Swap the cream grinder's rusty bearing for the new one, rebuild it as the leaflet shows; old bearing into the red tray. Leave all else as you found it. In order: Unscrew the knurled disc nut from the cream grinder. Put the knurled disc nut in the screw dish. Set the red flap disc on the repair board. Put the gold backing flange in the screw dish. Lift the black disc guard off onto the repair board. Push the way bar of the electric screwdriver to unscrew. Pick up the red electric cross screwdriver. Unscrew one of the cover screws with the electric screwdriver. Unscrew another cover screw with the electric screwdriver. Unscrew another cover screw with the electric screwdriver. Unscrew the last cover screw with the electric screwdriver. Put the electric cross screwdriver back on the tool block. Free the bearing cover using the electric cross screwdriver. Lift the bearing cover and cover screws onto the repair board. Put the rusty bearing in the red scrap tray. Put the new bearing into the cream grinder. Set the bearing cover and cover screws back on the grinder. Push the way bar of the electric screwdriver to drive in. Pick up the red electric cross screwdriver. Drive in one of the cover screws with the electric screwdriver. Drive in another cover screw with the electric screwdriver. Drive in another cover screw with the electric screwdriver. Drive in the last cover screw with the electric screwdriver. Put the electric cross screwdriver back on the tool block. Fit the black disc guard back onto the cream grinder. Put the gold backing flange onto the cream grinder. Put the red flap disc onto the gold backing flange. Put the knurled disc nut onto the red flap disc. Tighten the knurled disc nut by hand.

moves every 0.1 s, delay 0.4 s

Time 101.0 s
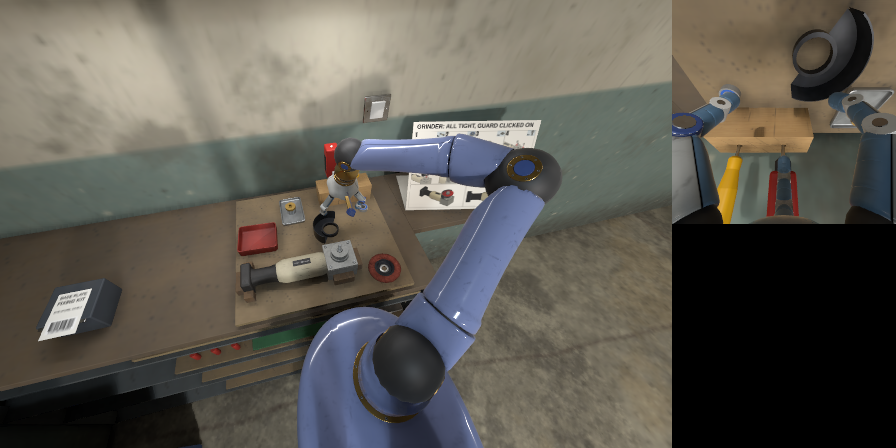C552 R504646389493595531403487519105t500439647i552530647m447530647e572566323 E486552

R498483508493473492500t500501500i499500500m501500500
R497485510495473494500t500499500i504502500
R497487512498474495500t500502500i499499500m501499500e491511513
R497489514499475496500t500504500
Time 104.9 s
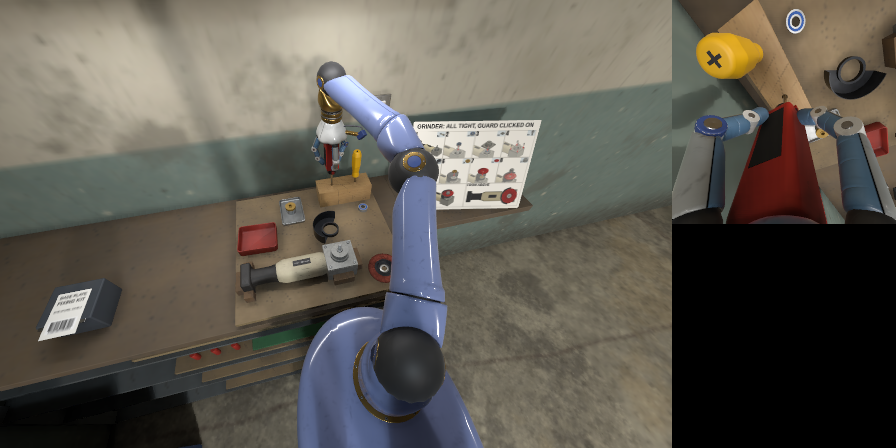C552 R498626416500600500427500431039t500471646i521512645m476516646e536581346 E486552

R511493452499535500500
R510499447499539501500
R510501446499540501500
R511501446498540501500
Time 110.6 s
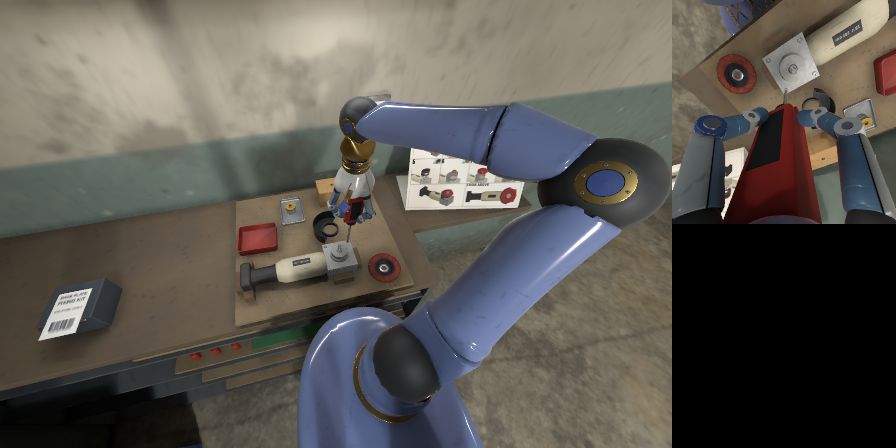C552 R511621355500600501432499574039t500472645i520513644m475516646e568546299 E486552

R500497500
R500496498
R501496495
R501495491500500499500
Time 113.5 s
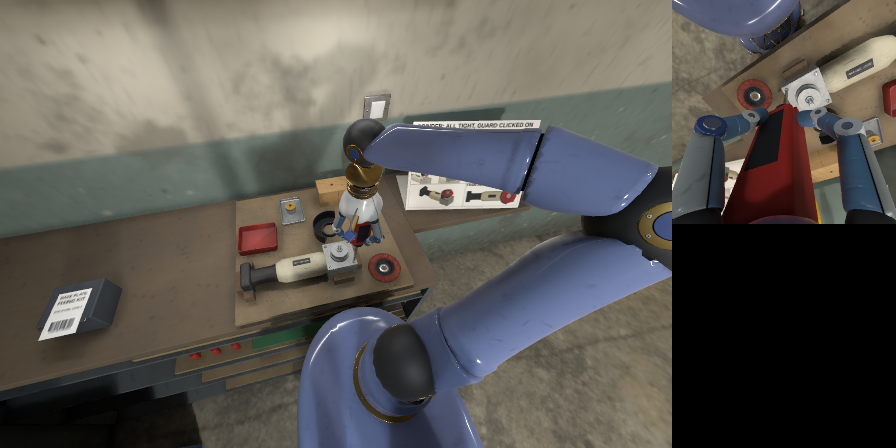C552 R514622339503600501432501574039t500471645i520513644m474515646e573546287 E486552

hold
hold
hold
R500509500
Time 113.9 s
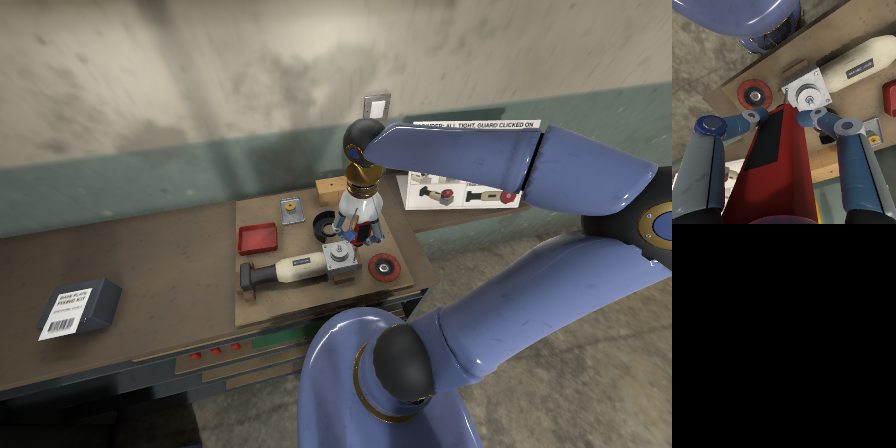C552 R514622339503600501432501574039t500471645i519513644m474515646e573546287 E486552

hold
hold
hold
R500509500
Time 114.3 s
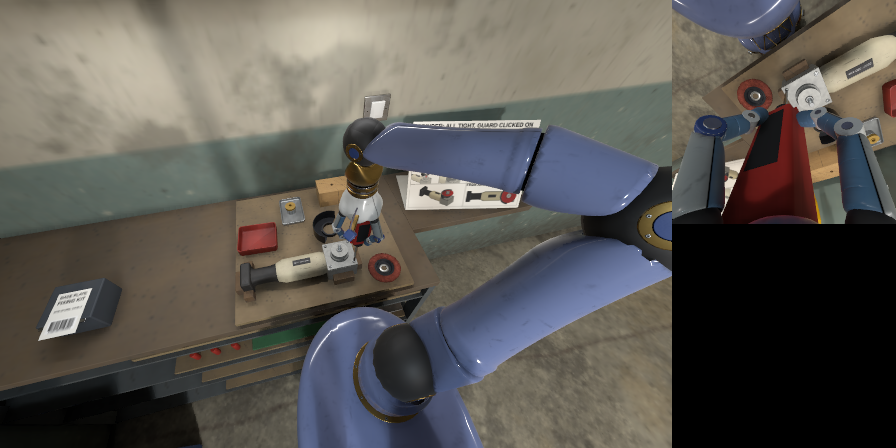C552 R514622339503600501432501574038t500471645i519513644m474515646e573546287 E486552

hold
hold
hold
hold
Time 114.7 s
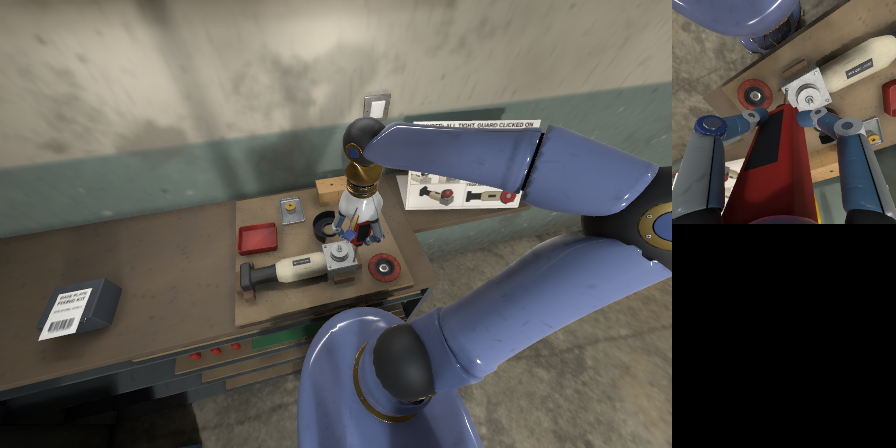C552 R514621339503600501432501574039t500471645i519513644m474515646e573546287 E486552

R500509500
hold
hold
hold
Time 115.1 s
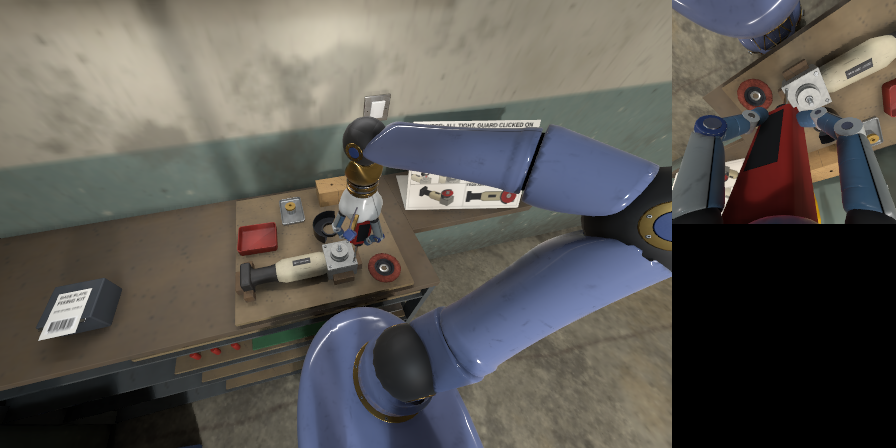C552 R514621339503600501432501574039t500471645i519513644m474515646e573546287 E486552

hold
hold
hold
hold
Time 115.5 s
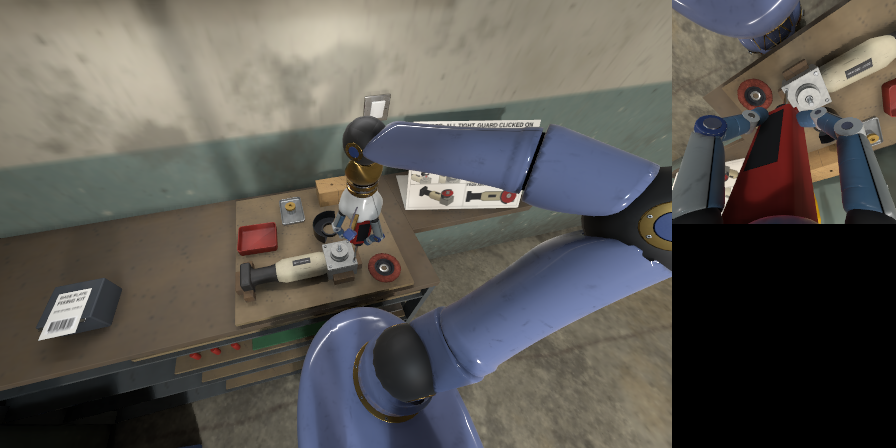C552 R514621339503600501432501574039t500471645i519513644m474515646e573546287 E486552

hold
hold
R500509501
hold
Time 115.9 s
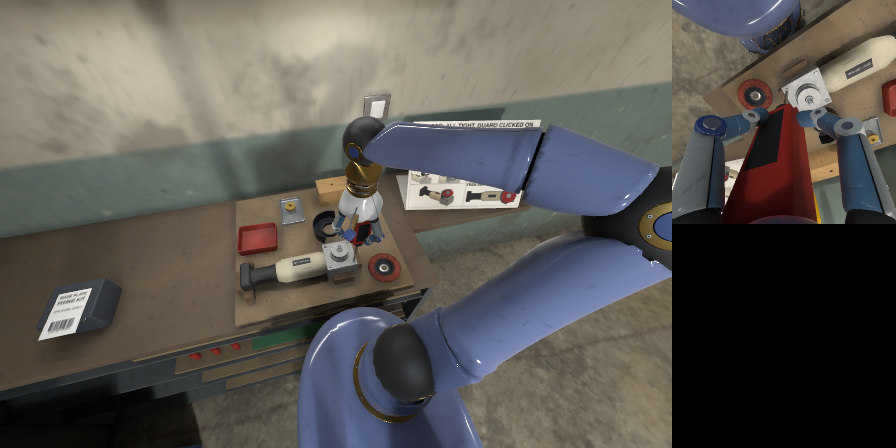C552 R514621339503600501432501574038t500471645i519513644m474515646e573546287 E486552

hold
R500506500
R500503500
R500500500
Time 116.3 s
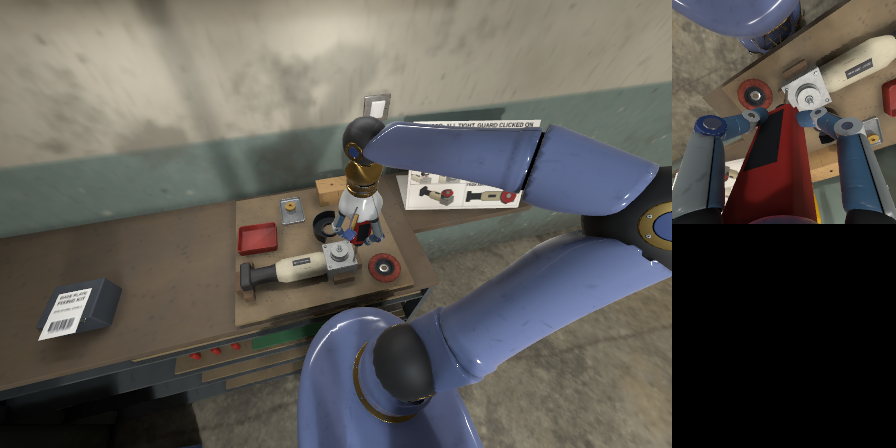C552 R514621339503600501432501574038t500471645i519513644m474515646e573546287 E486552

R500498500
R498497499
R495496498
R491495497
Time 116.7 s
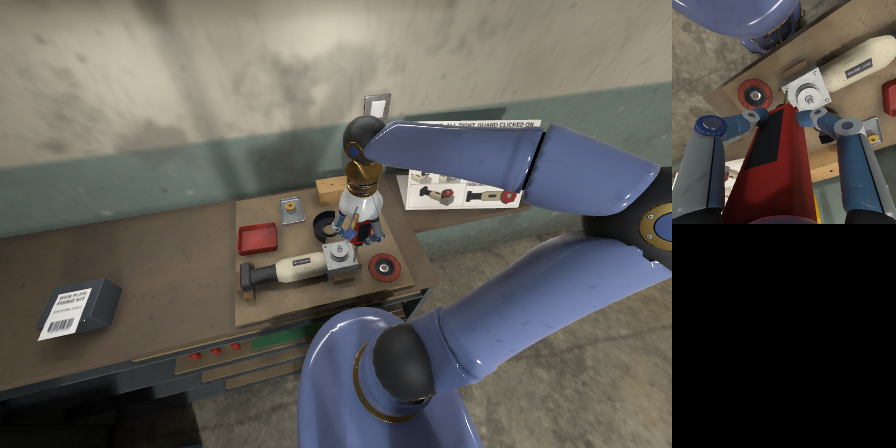C552 R514621339503600501432502574039t500471645i520512644m474515646e573546286 E486552

R487493497
R478490494e486493506
R469488492500500499500e480490507
R470492492e478490506
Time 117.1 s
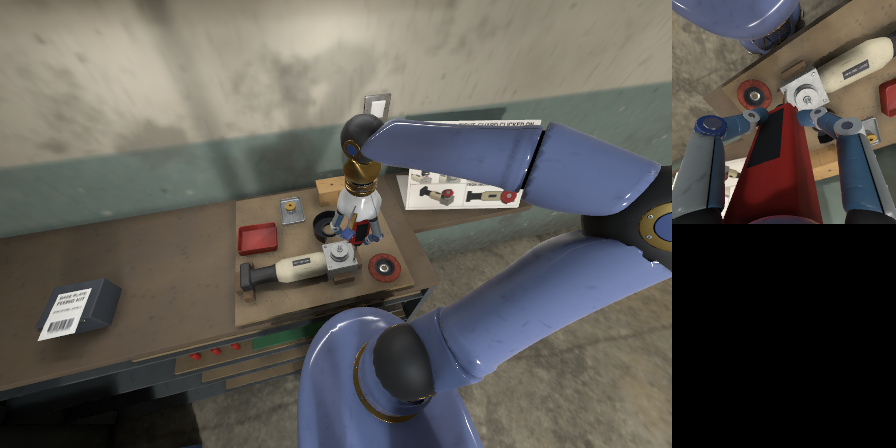C552 R511619338503600501432502573039t500471645i520512645m475516646e572545286 E486552

R476496494e482492503
R487498497e491496502
hold
hold
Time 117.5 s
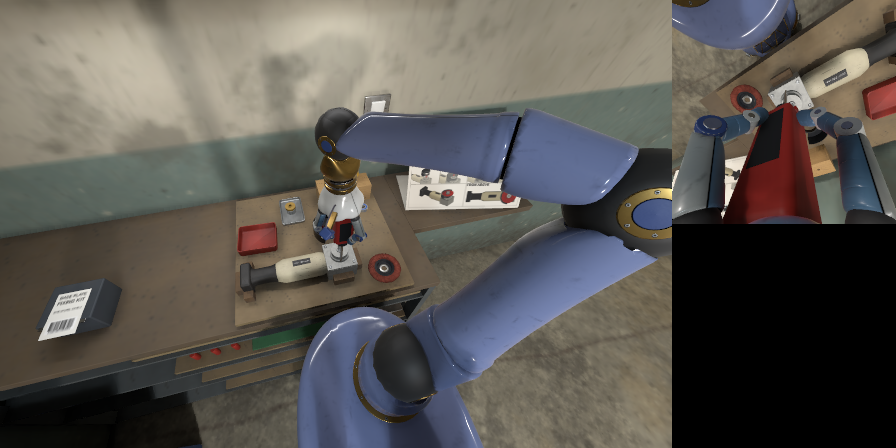C552 R501616335505600501432502573039t500471645i520512645m475516646e564541288 E486552

hold
hold
Ri464480473
hold
